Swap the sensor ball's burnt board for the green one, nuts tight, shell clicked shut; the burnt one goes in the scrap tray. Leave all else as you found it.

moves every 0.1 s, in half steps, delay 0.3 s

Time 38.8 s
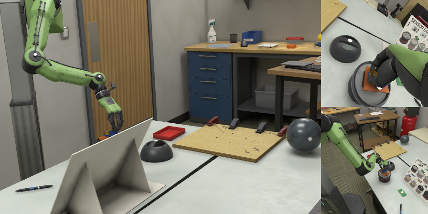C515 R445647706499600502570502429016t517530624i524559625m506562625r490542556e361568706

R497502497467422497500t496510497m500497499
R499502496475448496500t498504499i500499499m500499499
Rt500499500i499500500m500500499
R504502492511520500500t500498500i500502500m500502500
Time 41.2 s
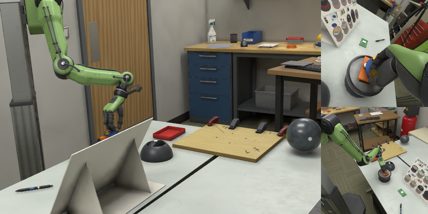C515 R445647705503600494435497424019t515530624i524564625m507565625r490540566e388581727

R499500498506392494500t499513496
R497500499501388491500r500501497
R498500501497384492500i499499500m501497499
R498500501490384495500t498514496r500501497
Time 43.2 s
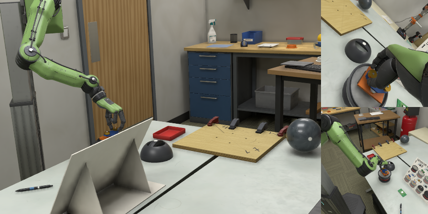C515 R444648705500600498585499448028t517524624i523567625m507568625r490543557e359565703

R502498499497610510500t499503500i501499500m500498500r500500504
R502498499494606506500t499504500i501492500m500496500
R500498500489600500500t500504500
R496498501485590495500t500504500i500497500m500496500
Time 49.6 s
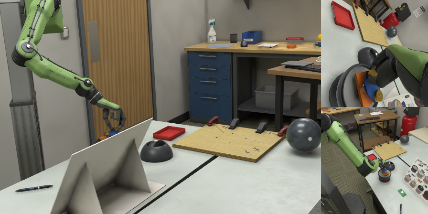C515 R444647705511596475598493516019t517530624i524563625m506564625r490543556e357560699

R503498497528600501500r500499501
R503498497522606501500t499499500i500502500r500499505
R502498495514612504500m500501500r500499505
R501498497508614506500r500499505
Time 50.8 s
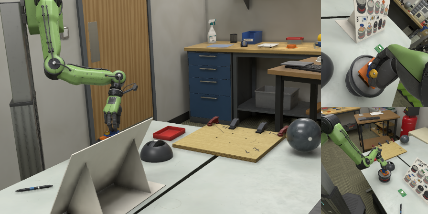C515 R445648705500600502462502407024t515527624i524566625m506566625r490540566e382580723

R499498496506478504500t501506499i499497499m500498499r500500498
R501498496517440511500t502512497i499495498m499495498r500500497
R501500496519418510500t501511497m500496498
R501500496515406507500t500512497m500497499r500500497
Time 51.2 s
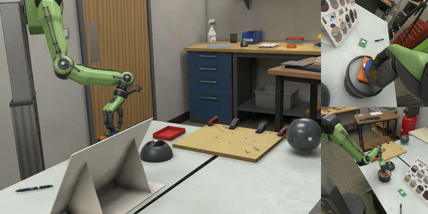C515 R444648705504600491429497429020t514528624i524562625m507564625r490540566e389581727

R499500496511398500500t499512496m500497499r500500497
R497500499506392494500t499513496
R498500501501386491500r500501497
R498500501497384492500
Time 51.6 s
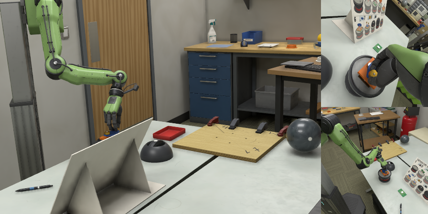C515 R445647705499600503476503403018t516529624i523561624m506562624r490540563e380580721

R498500501490386495500r500501497
R497500503484388497500r500501497
R497500503478392499500t498513496
R497500503472400499500r500501499
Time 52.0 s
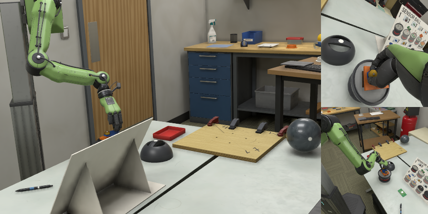C515 R445647705500600504554503416018t516528624i523560624m506562624r490541559e363571708

R497502503468410499500t497512497
R496502501467420497500t498509498m500497499
R496502501478446497500t499503499i500499499m500499499
R497500499489474498500t501499500i500501500m500500499
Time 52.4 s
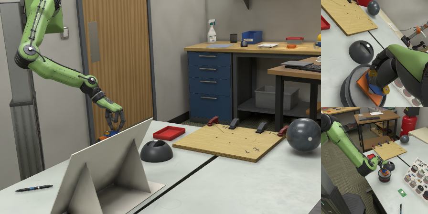C515 R444647705502599489597495477017t516529624i524562625m506563624r490542556e358562700

Rt501498500i500502500m500501500
Rt500497500i500503500m500503500
Rt499496500i500503500m500503500
hold
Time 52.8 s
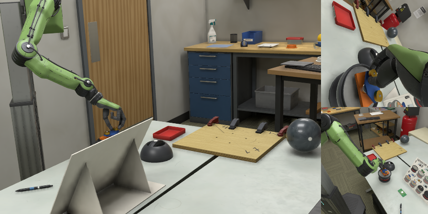C515 R444647706512596475598493518019t516529624i524563624m506564625r490543556e357560699

R502500499502502499500t500497500
R504500501513528502500
R506500498527558503500
R506500498533580503500
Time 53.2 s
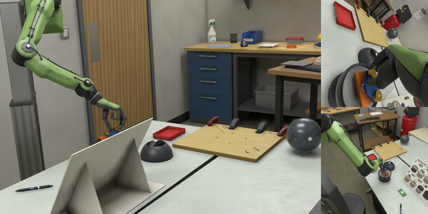C515 R444647705512596475598493519026t516525624i524566625m506567624r490543556e357559699

R505500496530592502500
R503498497526600501500i500502500m500502500r500499503
R503498497522606501500t499500501r500499505
R503498497515610501500i500502501m500502501r500499505
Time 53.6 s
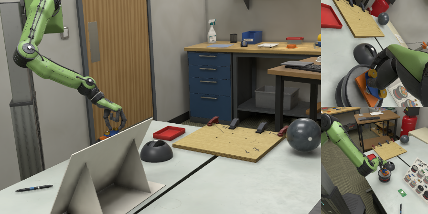C515 R444648705502600490596495473028t516524624i524566625m506567624r490543556e358563701

R501498497508612506500i500502501r500499505
R501498497501612510500r500499505
R502498499498610511500t499505500i500497500m500497500r500499504
R500498500494606506500t499506500i500494500m500495500
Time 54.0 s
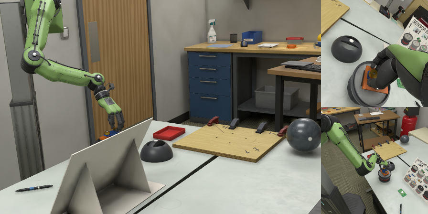C515 R445648705500600504557503418030t516523625i524568625m506569625r490542561e363570708

R498498501489600500500t500506500m500495500
R497498499485590493500t500505500i500495500m500495500
R496498501481578490500t500503499i499498499m500499499
R496498501485552493500t501508497i499497498m500497498r500500498
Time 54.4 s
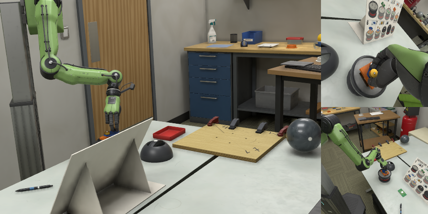C515 R445648705499600504480504402024t515527625i524567626m506567625r490540566e379580721

Rt502513495i499496498m500495497r500500497
R499498498506478504500t501509497i499497499m500496498
R501498496516442509500t501508498i499497500r500500497
R500498494519418510500t500509498i499496499m500496499r500500497
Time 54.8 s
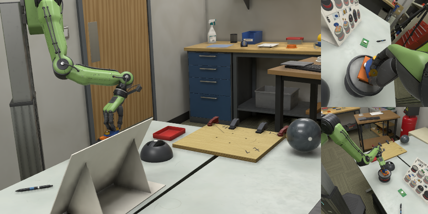C515 R445647705504600492431497428019t515530624i524564625m506565625r490540565e389581727

R501498496515406507500t500511497
R501500497511398500500t500513496i500496499m500496499r500501497
R500500500506392494500t500515496
R500498500501388491500r500501497
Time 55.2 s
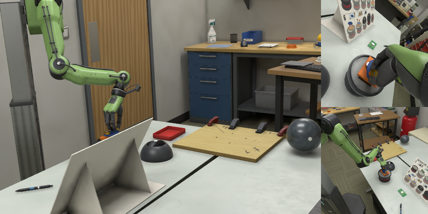C515 R445647705500600501459501409018t516530624i523563625m506564624r490540561e383580723

R500500500497384491500
R501500502492384494500r500501498
R499500504484388497500
R499500504478392499500t499515495r500501499
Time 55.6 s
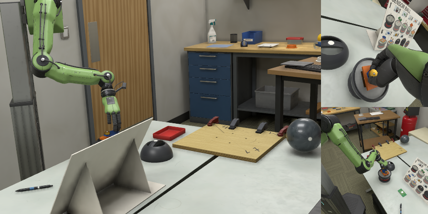C515 R445647705499600505534505406018t516529624i524562625m507563624r490541558e367574712

R499500504472400499500
R499500504469408496500t498514496
R499500504469420496500t498511497
R501500502477448495500t500504499i500499499m500499499
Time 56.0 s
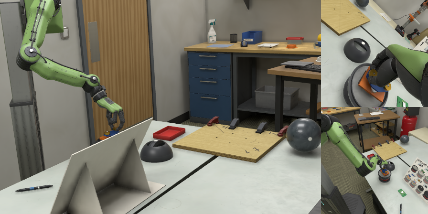C515 R444647705500600494592497460017t516530624i524562625m507563625r490543556e359564702

R503500501t501499500i500501500m500501500
R504500499509520501500t500498500i500502500m500502500
R505500496524554502500t500497500i500504500m500503500
R507500495533578503500t500497500i500505500m500504500
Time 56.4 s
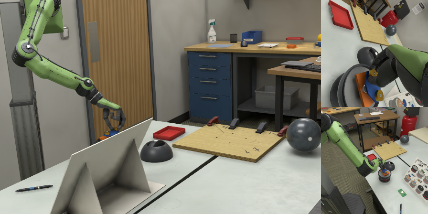C515 R444647706511596476599493515018t516530624i524562625m507564625r490543556e357560699

R505500496532592501500t501497500
R502498495528600501500
R502498495522606501500t500498500m500501500r500499503
R501498496514612504500t499499500i500501500r500499505
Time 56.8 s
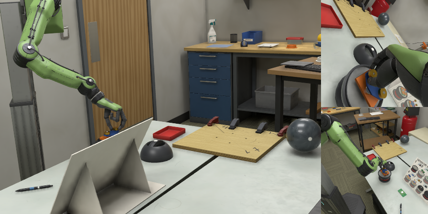C515 R444647705503599487598494482025t516527624i524566625m507567625r490543556e358562700

R501498497508614506500r500499505
R503498497503612508500r500499506
R502498499497608510500t499503500i500498500m500497500r500499506
R500498500494604506500t499505500i500497500m500496500r500499504
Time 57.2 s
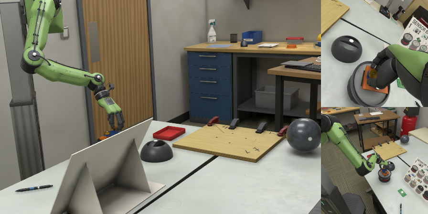C515 R444647705500600505548504412030t516524624i524569625m507569625r490542560e366573711

R500498500489600500500m500496500
R498498501485592495500t500504500i500497500m500496500
R497498503482580491500t500504500i500497500m500501500
R496498501485552493500i500497501
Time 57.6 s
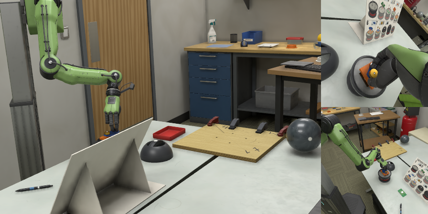C515 R445648705499600504480504402025t515527624i524567625m507567625r490541566e378579721

Rt500499500i500497501
R499500496506478504500t501503499i499499499m499496499
R500500494516442509500t501508498i499498499m499494499r500500497
R501500496519418510500t500507498i499499499m500496499
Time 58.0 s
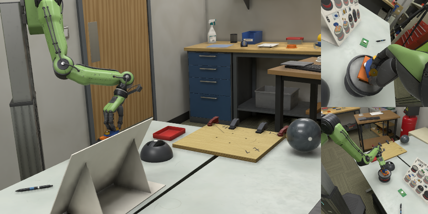C515 R445647706504600492431497428020t515530625i524565625m507567625r490540566e389581727

R501500497515406507500t500508498r500500497
R501500497511396500500t499509497i500498499m500498499r500500497
R499500498506390494500t499511497m500497499
R497498499501386491500t499513496i500498499m500496499r500500497
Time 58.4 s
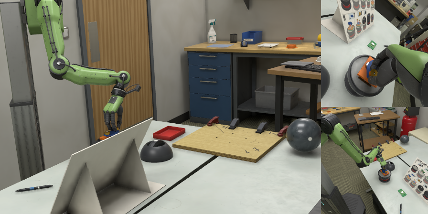C515 R445647705500600501458501409019t516530624i523563625m506564625r490540564e383580724

R498498501497386491500t499515496i500498500r500501497
R501500502492386494500
R499500503484388497500r500501497
R499500503478394499500t498515495r500501498
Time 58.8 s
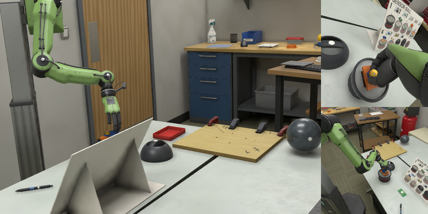C515 R445647705499600505535505406018t516529624i523562624m506563624r490540560e367574712

R499502503472400499500m500496498
R499502503470410498500t497514496i499497499m500495498r500501499
R499500503469420496500t498511497i500498499m500496498
R501500502477448495500t499504499i500499500m500498499
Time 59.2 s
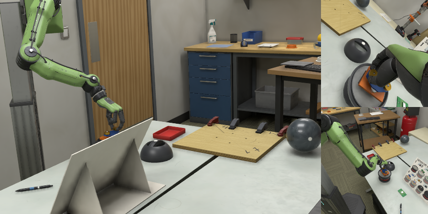C515 R444647706501600494592497461017t517531624i524563625m506564625r490542557e359564702

Rt501499500i500501500m499500500r500499501
R506500498509520501500t501498500i500502500m500502500
R507500495524554502500t500497500i500504500m500503500
R507500495533578503500t500497500i500505500m500505500
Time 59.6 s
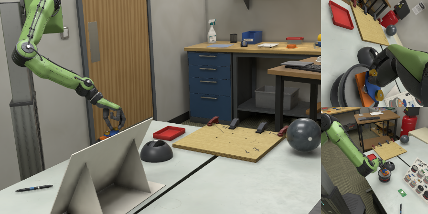C515 R444647706511596476599493515018t516530624i524563625m507564625r490543556e357560699

R504500494532592501500t500497500
R502498495528602501500m500502500
R502498495522606501500r500499503
R501498497514610504500t499499500r500499505
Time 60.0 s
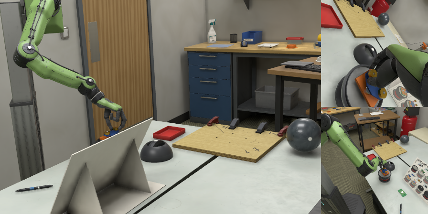C515 R444647705503599487598494482025t516527624i524567625m506567625r490542557e358562700

R501498497508612506500i500501500r500499506
R501498497503612508500t499499500r500499505
R502500499497610510500t499503500i500498500m500497500r500500504
R502498499494606506500t500505500i500497500m500495500r500500503
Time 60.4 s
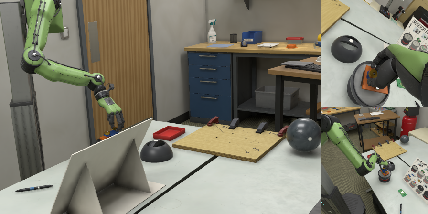C515 R444648705500600504557503418029t516525624i524569625m506569625r490541560e363570708

R500498500489600500500i500497500m500495500
R496498501485590495500t500504500i500497500m500495500
R497498503482580491500t500504500i500497501m500501500
R498498501485552493500t500501500i500497500
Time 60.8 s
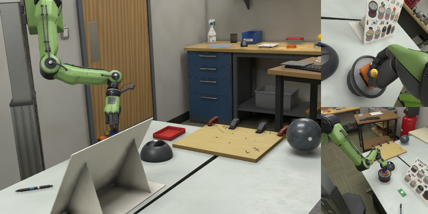C515 R445648705499600504480504402025t515527624i524568625m506567625r490540565e378580721

R498498501492524496500i500501500m500498499
Rt500505499i500498499m500494499r500500499
Rt501508498i499498499m500494498r500500497
R500500500500500500500t501506499m500496499
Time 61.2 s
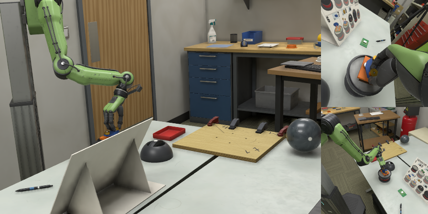C515 R445647705504600492431497428020t515530625i524565626m506567626r490540566e389581727

Rt501508498m500496499r500500497
R500500500500496500500t501510497i500497499m499495498r500500497
R501498496508472504500m499494498
R500498494516440509500r500500497
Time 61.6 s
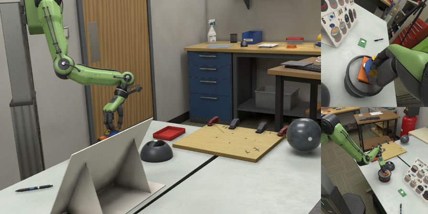C515 R444647705504600491429497430019t515530624i523564625m507564625r490540564e390581728

R499500492517418511500t500510497m500494498r500501497
R500500494515406507500t500513496i500497500
R501500496509398501500t499515496m500495498r500501498
R499500498504392494500t499517495r500501498
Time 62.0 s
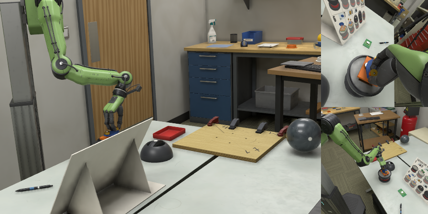C515 R445647705502600497445499416018t516530624i523563624m506563625r490540561e386581725

R497500499501388491500t499516495
R498500501497386492500r500501498
R498500501490386495500r500501499
R498500501484388497500t498515495
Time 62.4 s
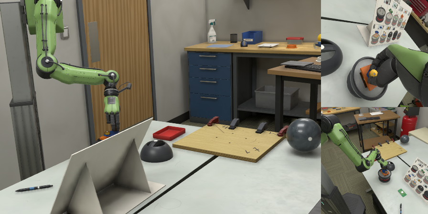C515 R445647705498600505515505401017t516529625i524561625m506562625r490542557e371576715

R499500503478394499500i499498499
R499500503472400499500
R499500503470408498500t497514496
R498500501467420497500t497511497m500496498
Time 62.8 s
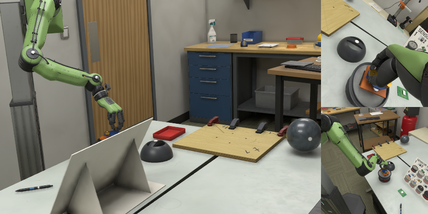C515 R444647705500600498583499444017t517530624i524562625m506562625r490543556e360566703

R498502501478448497500t499504499i500499500m500498499
R499500498490478497500t500499500i500501500m500500499
R503500497509518501500t500498500i500502500m500502500
R506500494524556502500t500497500i500503500m500503500
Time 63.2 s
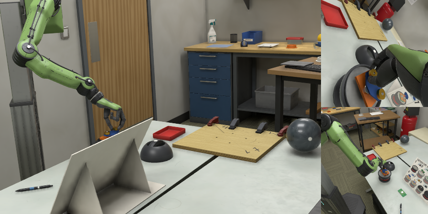C515 R444647706508597478599493508017t517530624i523563625m506563625r490543556e357560699

R506500494533580503500t500496500i500504500m500504500
R503500497532592501500t500496500i500503500
R503498497528600501500t500498500m500503500r500500501
R503498497522606501500t499499500i500501500r500499505
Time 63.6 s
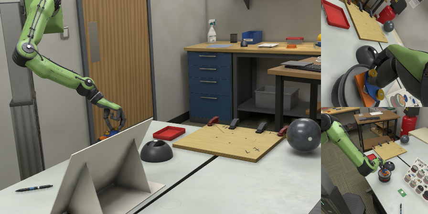C515 R444647705506598482600493498022t517528624i524565625m506565625r490543556e357560699

R501498496514610504500i500501500r500497506
R501498497508610506500t498503500i500498500m500497500r500498509
R501498497503606508500t499504500i500497500m500495500
R502500499499600509500t499504500
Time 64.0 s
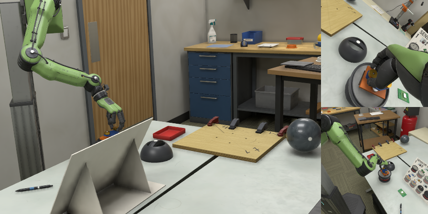C515 R444647705500600501573501432029t517524624i524568625m506569625r490543557e360567705

R502498499496590508500t500499500i500497500m500495500r500500501
R500498500493578505500i500497500
R497498499494552502500i500497500m500500499
R499498498496522501500t500503500i500501500m500498499
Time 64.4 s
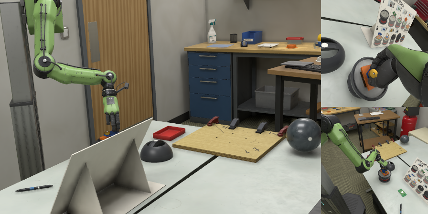C515 R444648705499600505503505400023t515527624i524566625m506565625r490540566e373578717

R499498498503482501500t501509498i499499499m500496498r500500498
R499498498506448500500t501514497i499496499m500493498r500500497
R499498498506424498500t500509498i500497500m500495499r500500497
R499500498504414494500t499509498i500497500m500495499r500500497
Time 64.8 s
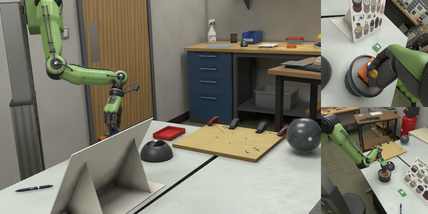C515 R445647705499600502465501406022t515526624i524563625m506564625r490540566e382580723

R500500500501408491500t499511497i500497499m500495498r500500497
R498500501499404492500t500513496m500494497r500500497
R498500501494404496500r500500497
R501500502490408497500t500514497i499495499m500493498r500501497
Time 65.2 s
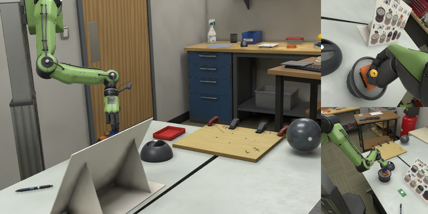C515 R445647705498600505512505401018t516529624i524562625m506562625r490540563e371577715

R501500502489416498500r500501497
R499500503487426498500
R498500501490450497500
R500500500495476498500t499513496r500501499
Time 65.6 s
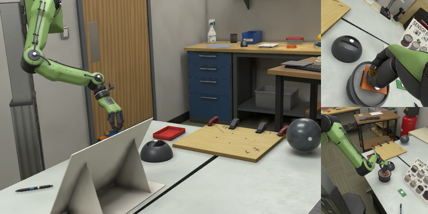C515 R444647705499600501573501431017t516529624i524562625m506562625r490541559e361568705

R499498498
R499494498t498511497i499496499m500493497r500501499
Rt498509497m500494497r500501499
Ri499497499
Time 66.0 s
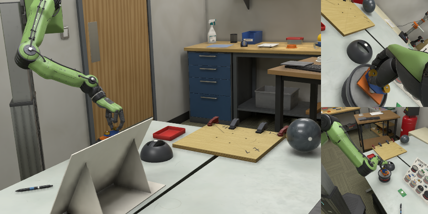C515 R444647705502600494593496463017t516530624i524562625m506562626r490542557e358563701

Rt499510497i499496499
Rt499512496m500493497
R500498500t499514496i499495498
R499484498503500497500
